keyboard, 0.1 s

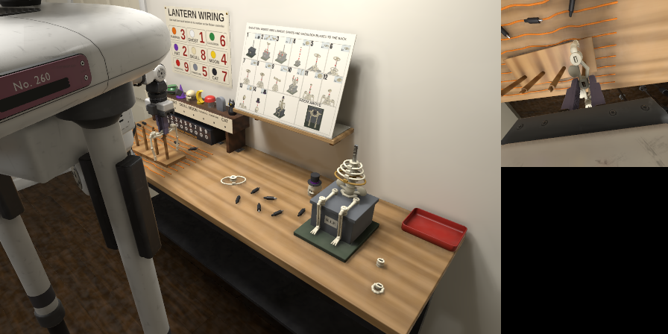R -347 540 1241, 0 100 1, 78 0 -63, 19. Base. Camera 1482, -1 50 87, 100 2 0

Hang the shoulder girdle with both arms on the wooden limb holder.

> z15
